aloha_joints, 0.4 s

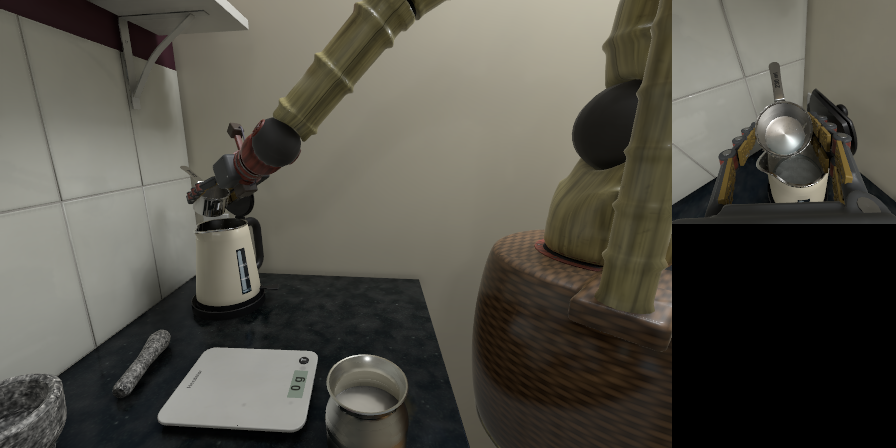R joints -43 -5 76 64 62 -33 139, 667 411 284, 89 17 -42, 18 -98 -3, 76. Torso joints 394. Camera -79 620 400, 77 -59 -25, -61 -79 -1
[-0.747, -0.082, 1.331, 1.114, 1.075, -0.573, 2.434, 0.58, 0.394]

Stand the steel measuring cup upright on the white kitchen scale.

[-0.784, -0.141, 1.341, 1.187, 1.086, -0.544, 2.418, 0.50, 0.394]
